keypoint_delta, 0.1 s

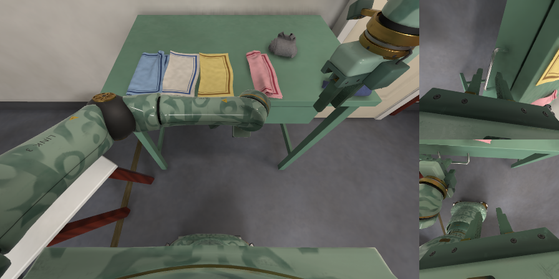R 252 253 235, 1 100 0, 96 0 27, 32. L 94 460 336, 1 87 49, 0 -49 87, 29. Base. Head 0 60. Camera 1187, 0 87 50, 100 0 0

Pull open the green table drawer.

R500500500 L500519510500499501500499501 B500500500
